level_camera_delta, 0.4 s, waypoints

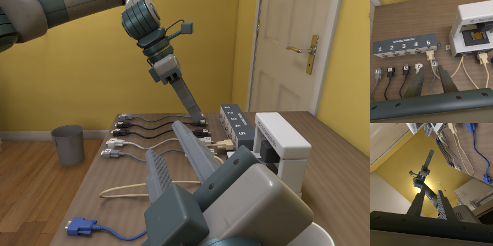R -18 148 271, -25 0 97, -68 71 -17, 36. L 29 250 643, 49 87 3, 6 0 -100, 41. Camera 373, 0 40 92, 100 0 0

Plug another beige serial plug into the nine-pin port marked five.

R501500500 L496498500501500501500
